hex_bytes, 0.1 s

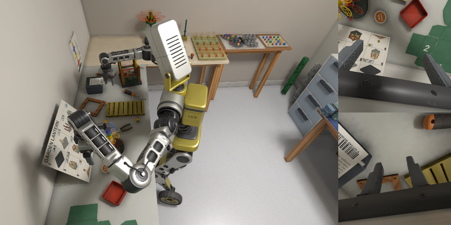R -381 1013 1139, 0 100 0, 98 0 -22, 44. L -286 786 451, 0 100 0, 15 0 -99, 110. Base. Camera 1925, 4 76 65, 100 -5 0

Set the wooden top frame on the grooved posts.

8008008008008008009A88068027FC800800800000800800882
